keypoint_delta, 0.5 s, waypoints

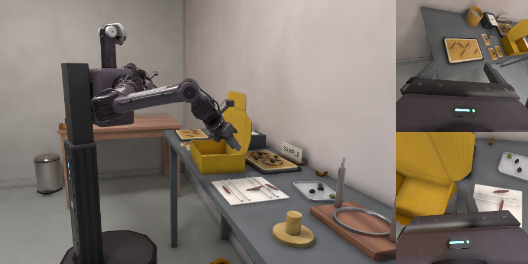R 141 271 1026, 59 73 35, 51 0 -86, 21. L -233 162 1861, 73 62 -29, -11 -31 -95, 110. Base. Camera 394, 0 21 98, 100 -1 0

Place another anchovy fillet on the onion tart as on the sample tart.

R523540413531500460509499451 L500500499500500501500500501 B500500500
